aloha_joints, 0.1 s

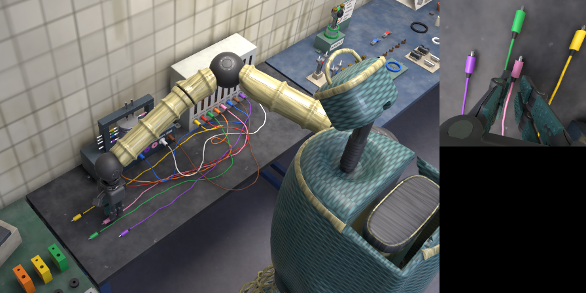R joints 101 -12 66 81 -73 -64 -2, 621 372 859, 0 3 -100, 100 -2 0, 18. Torso joints 642. Base. Camera -266 881 2312, 44 -51 -74, -70 -71 7
[1.769, -0.218, 1.149, 1.407, -1.278, -1.125, -0.026, 0.16, 0.642, 0.000, 0.000, 0.000]

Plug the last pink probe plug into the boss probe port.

[1.756, -0.221, 1.140, 1.402, -1.288, -1.117, -0.025, 0.11, 0.642, 0.000, 0.000, 0.000]
